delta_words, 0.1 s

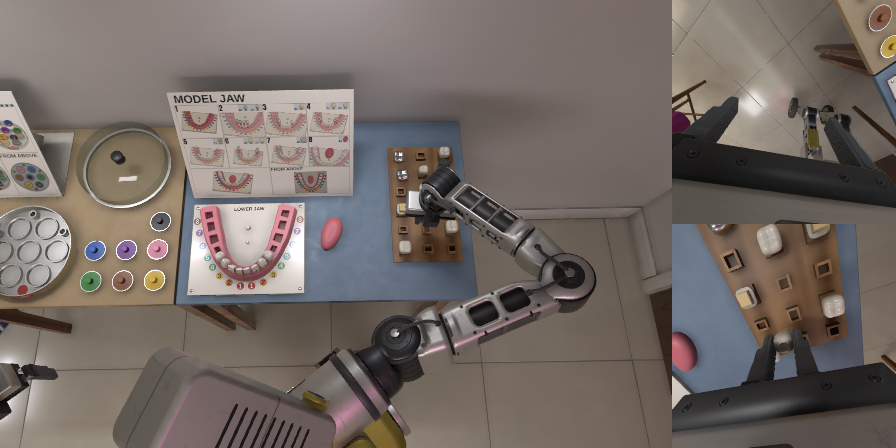R 199 1109 385, 0 100 0, 100 0 -9, 22. L -591 949 -10, 0 100 0, 79 0 61, 110. Base. Camera 1207, -1 95 32, 100 1 0

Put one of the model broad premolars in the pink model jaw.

R left 54 up 16 near 5 cw 16 close 22 L right 0 B500500500
